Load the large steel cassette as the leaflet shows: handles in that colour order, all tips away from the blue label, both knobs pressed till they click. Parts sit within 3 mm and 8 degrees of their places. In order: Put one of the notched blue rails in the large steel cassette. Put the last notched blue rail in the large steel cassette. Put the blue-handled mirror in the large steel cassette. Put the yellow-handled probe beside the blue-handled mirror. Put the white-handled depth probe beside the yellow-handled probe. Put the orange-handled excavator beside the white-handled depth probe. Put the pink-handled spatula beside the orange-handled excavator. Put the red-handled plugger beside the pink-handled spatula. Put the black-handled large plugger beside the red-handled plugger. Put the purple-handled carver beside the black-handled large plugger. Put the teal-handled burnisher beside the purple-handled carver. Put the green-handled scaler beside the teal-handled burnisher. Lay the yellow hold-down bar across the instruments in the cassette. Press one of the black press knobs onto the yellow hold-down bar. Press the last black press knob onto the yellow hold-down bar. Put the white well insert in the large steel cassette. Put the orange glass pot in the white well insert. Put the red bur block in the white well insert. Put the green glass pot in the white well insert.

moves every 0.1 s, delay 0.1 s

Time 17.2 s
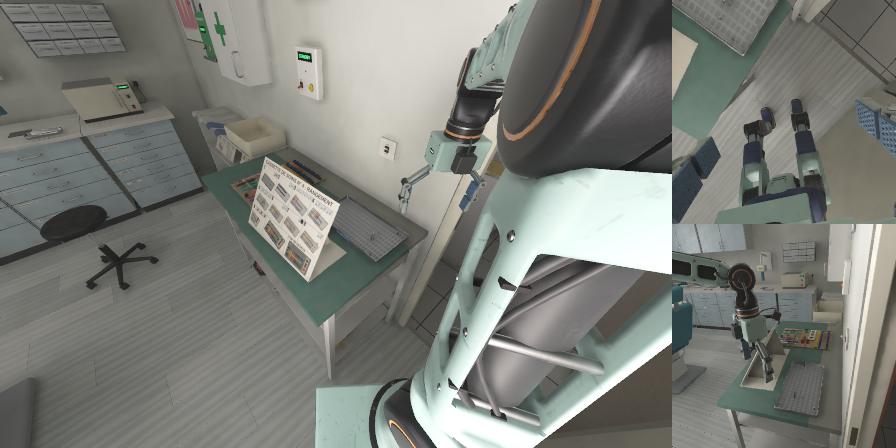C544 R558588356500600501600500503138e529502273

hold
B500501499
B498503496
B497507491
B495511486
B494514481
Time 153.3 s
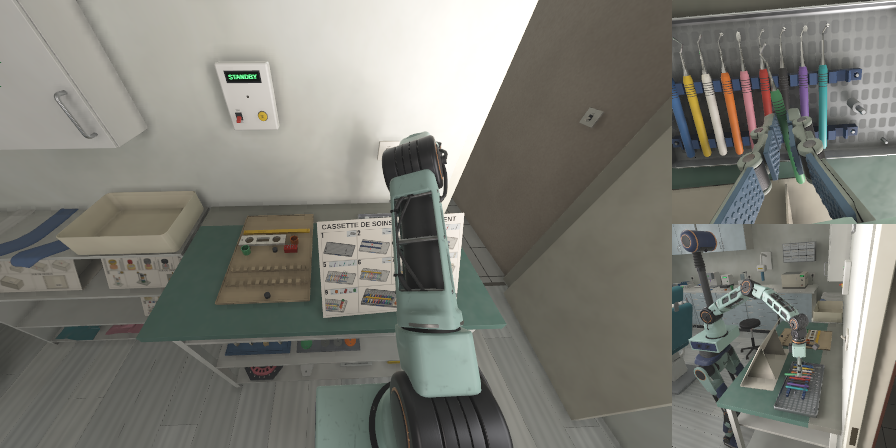C544 R572649414500600500598500518010e535552339

R534513508501508500500
R520515505
R508515502
R502509501500500499500
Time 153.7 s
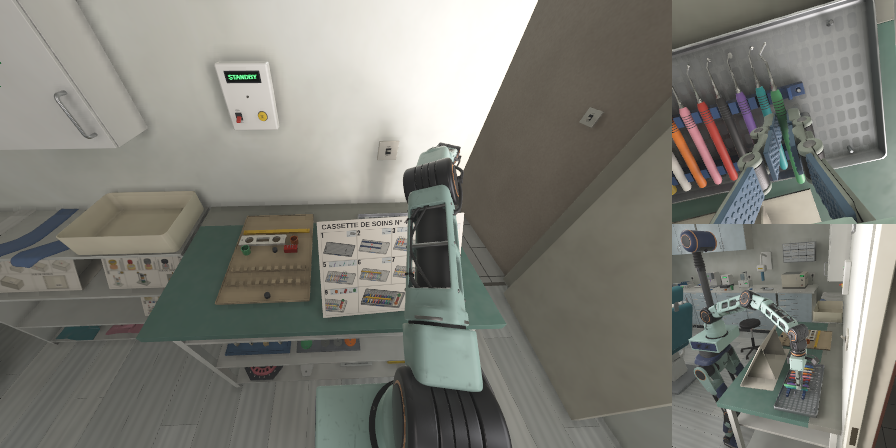C544 R588655417500600501600500504010e546564342

R500503500
hold
hold
R500503501
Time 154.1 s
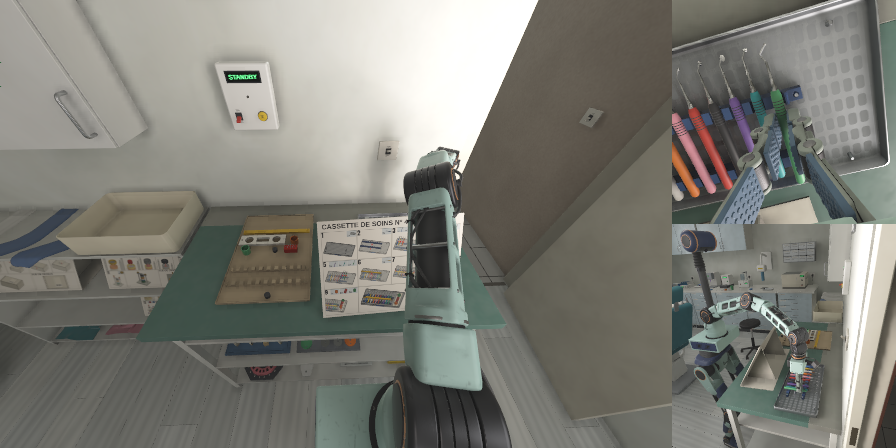C544 R588657417500600500600500503010e546564342

R501506501
R501508500
R500507500
R500507499
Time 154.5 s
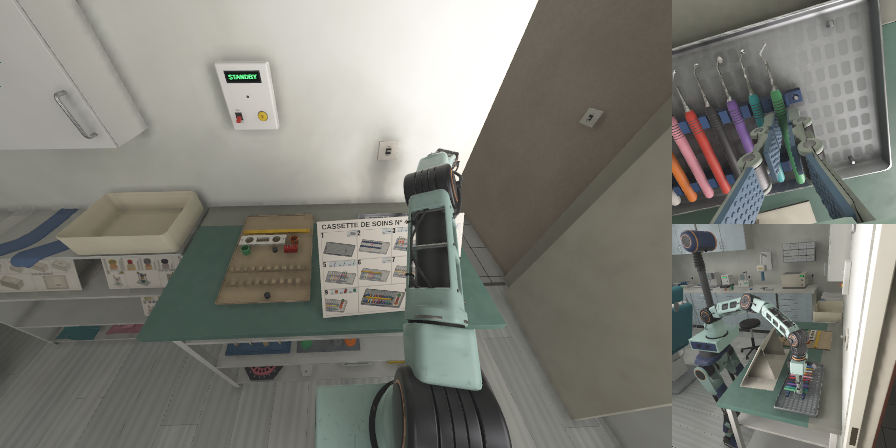C544 R588659417500600500600500503010e547566343

R500505500500500500510
R500503500500500500503
hold
hold
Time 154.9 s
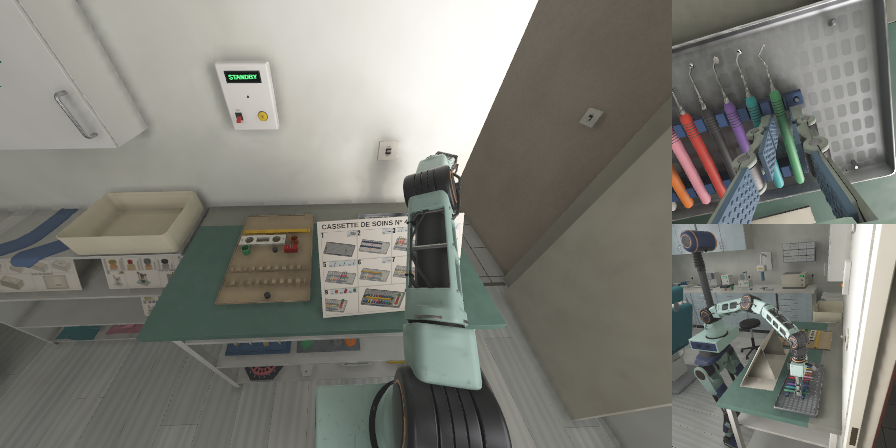C544 R589661417500600500600500503017e547567343

hold
hold
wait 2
R500492500
R497484500
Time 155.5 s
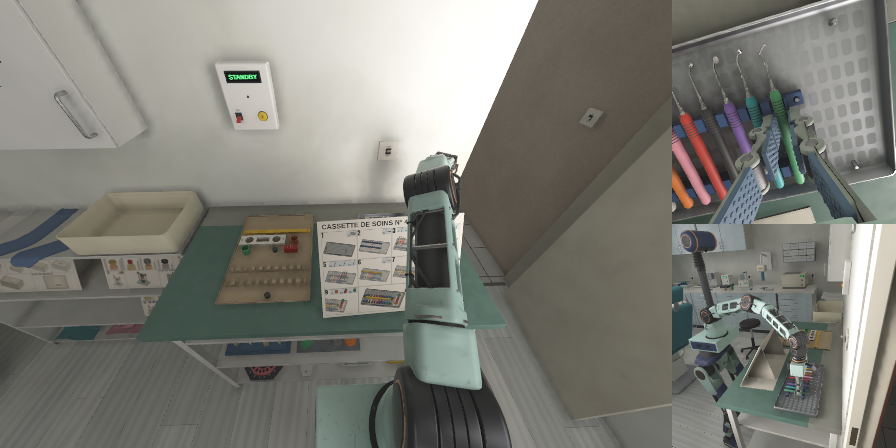C544 R588661417500600500600500503013e547566343

R487478499500499500500
R474477499500497500500
R459481499500492500500
R447486499500487501512e466478494
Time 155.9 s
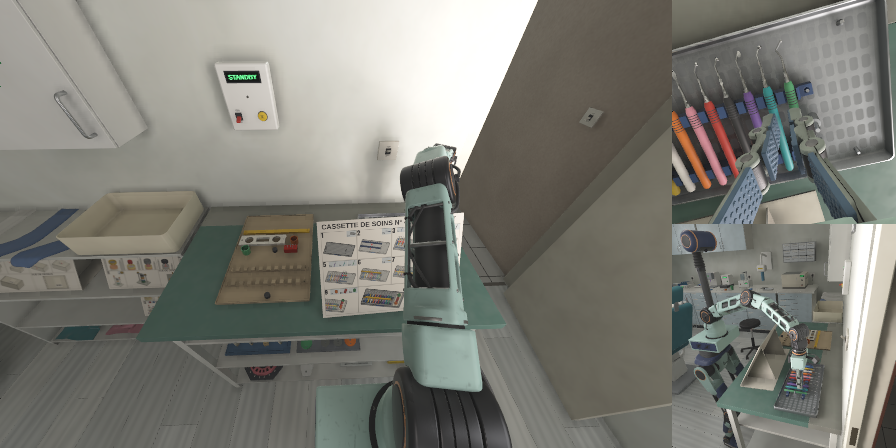C544 R581652417500600501600499507013e539557341

R441492499500482500500
R439496499500479500500
R439498499499478500500
R439499499499476500500
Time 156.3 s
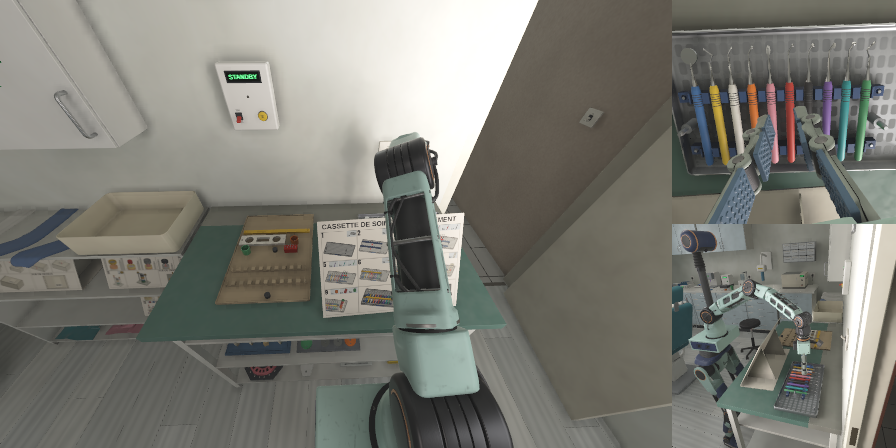C544 R555649417500600502594500534025e525549337

R440500499500474500500
R440500498500473500500
R439500499500473501500e475497493
R439500499500473501500
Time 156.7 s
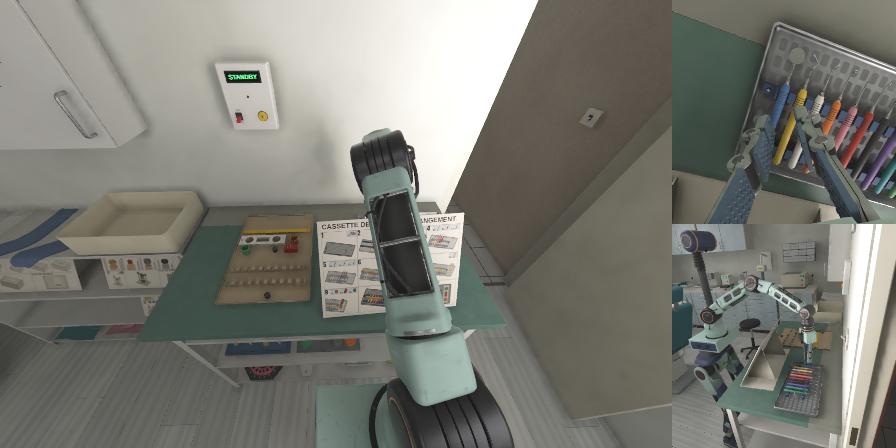C544 R529649416500600501574499567025e514546334

R440500499500473500500
R439500499500473500500
R439500499501474500500
R439501499501475500500
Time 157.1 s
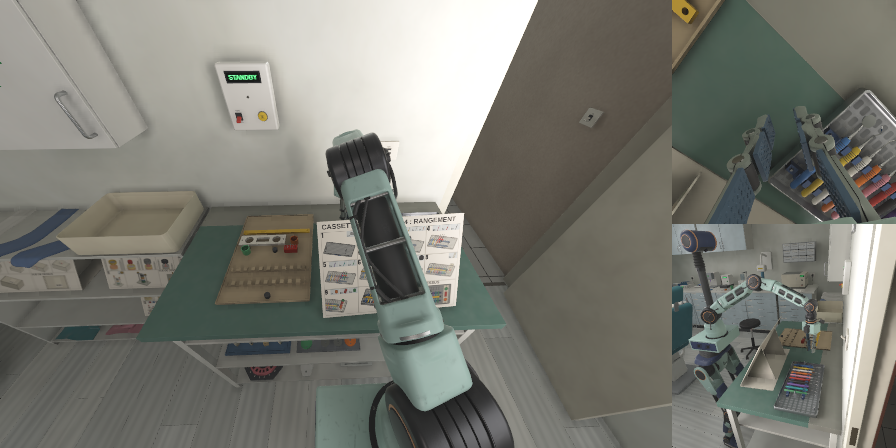C544 R503649416500600501541499591025e505548332

R439501499500477500500
R440502499500479500500
R444503500501483501500e478519500
R448504499501486501500
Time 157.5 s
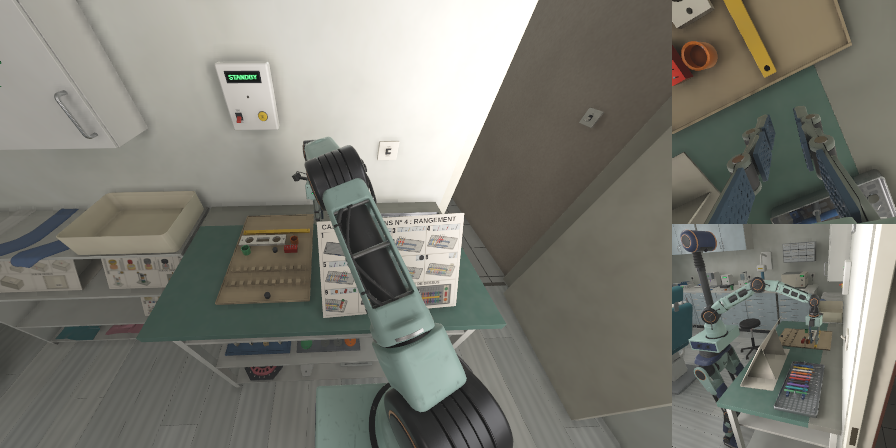C544 R476649416500600502509498600025e495555332

R456507499500491500500
R466510500500495500500
R480513500
R491513500
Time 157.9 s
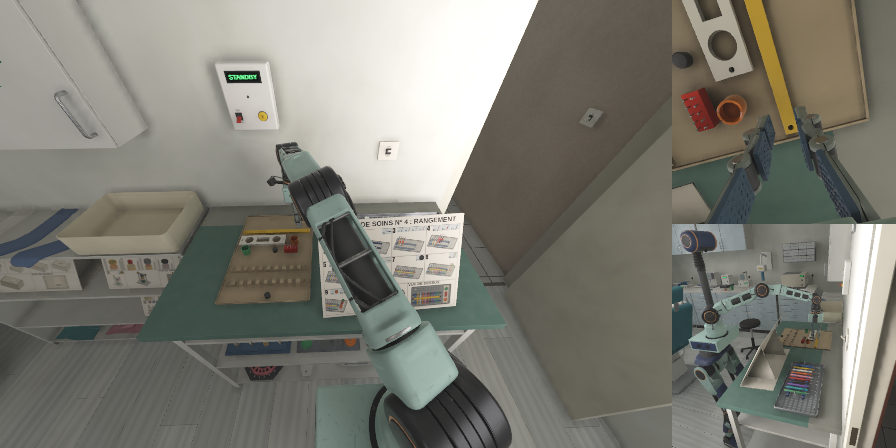C544 R459653415500600502497498600025e490565333

R497508501
hold
hold
hold
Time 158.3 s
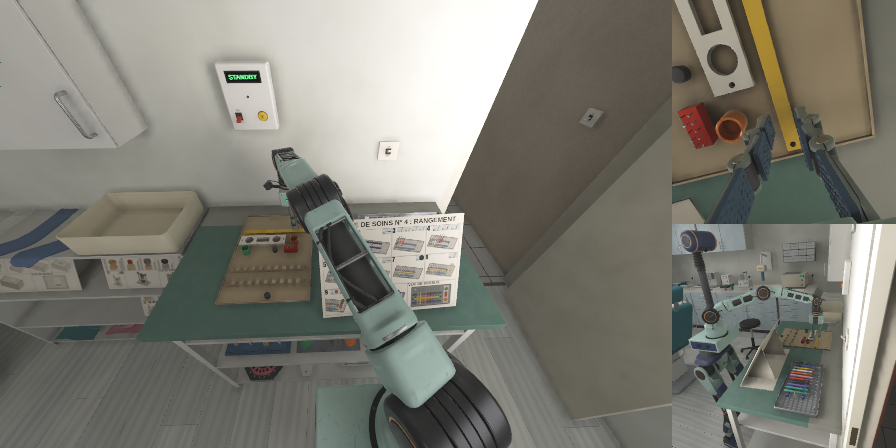C544 R458655416499600502497498600025e489567334

R501505500
R501511500
R501515501501500500500
R501516501
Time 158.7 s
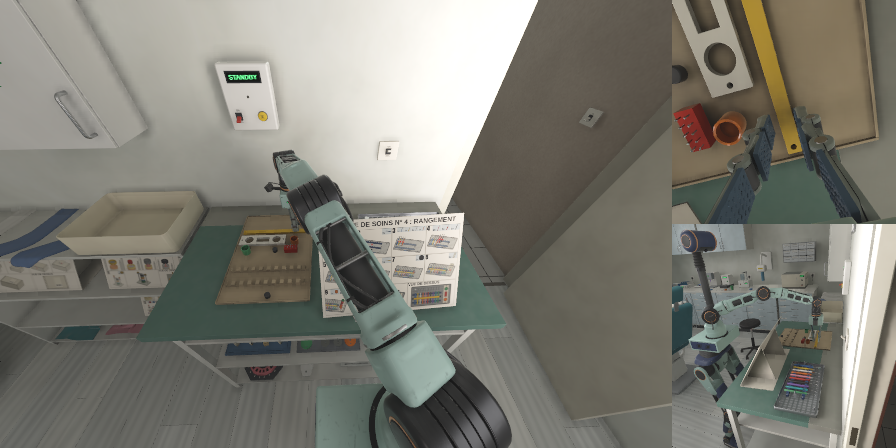C544 R458659416499600503497497600025e489568334

R500514500
R500510500
R500505500
hold
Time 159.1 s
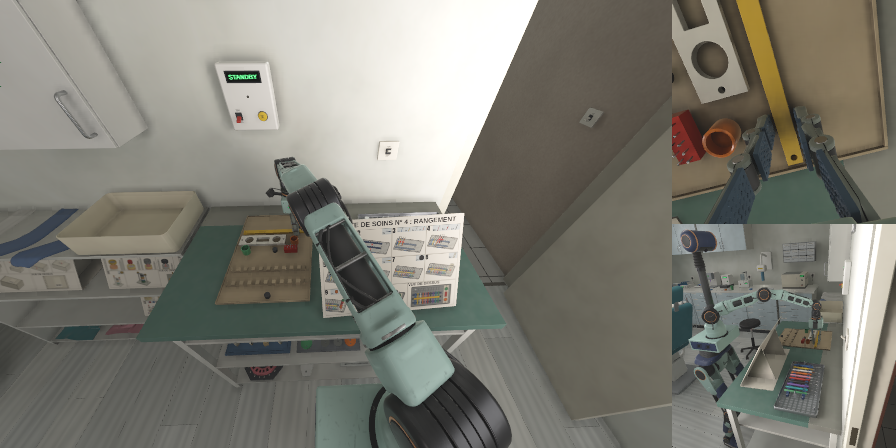C544 R458664416499600503497497600025e489569334

hold
R500500501500500500484
hold
R500500500
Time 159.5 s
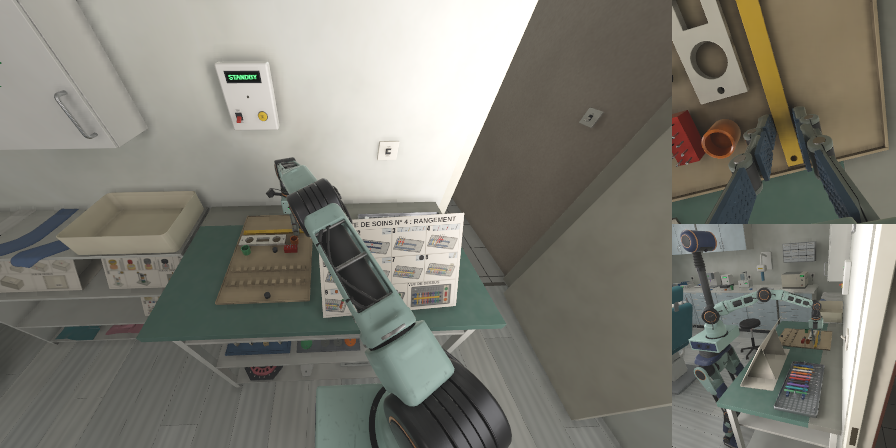C544 R458664416499600503497497600017e489570335

hold
hold
hold
R500492500
R501484500
